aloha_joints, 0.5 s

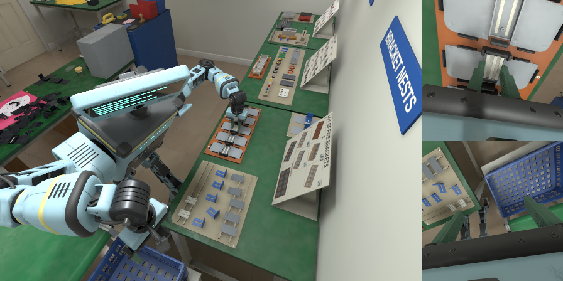R joints 4 136 41 99 131 -88 35, 469 -312 311, 0 0 -100, 0 -100 0, 110. L joints 143 101 -120 129 -98 87 -51, 324 460 31, 0 0 -100, -98 -17 0, 28. Torso joints 365. Base. Camera 729 -397 923, -39 56 -73, 84 54 -3
[2.488, 1.759, -2.097, 2.248, -1.715, 1.512, -0.884, 0.25, 0.069, 2.376, 0.709, 1.724, 2.279, -1.542, 0.606, 1.00, 0.365, 0.000, 0.000, 0.000]

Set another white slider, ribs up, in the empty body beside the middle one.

[2.492, 1.756, -2.078, 2.258, -1.700, 1.530, -0.865, 0.39, 0.069, 2.375, 0.709, 1.724, 2.279, -1.542, 0.606, 1.00, 0.365, 0.000, 0.000, 0.000]
